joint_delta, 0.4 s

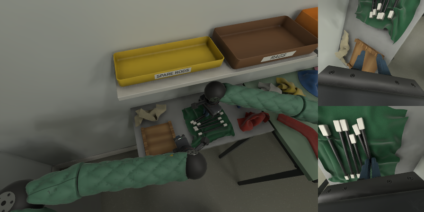R joints 83 37 -81 106 82 -100 -39, 752 -107 25, 2 -8 -100, 96 29 0, 6. L joints 95 45 -96 139 53 -87 18, 615 87 74, 62 -5 -79, -78 -21 -59, 34. Torso joints 452. Base. Camera 417 211 748, 52 -9 -85, -21 -98 -3

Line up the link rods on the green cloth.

R503502510497512499496497 B500500500
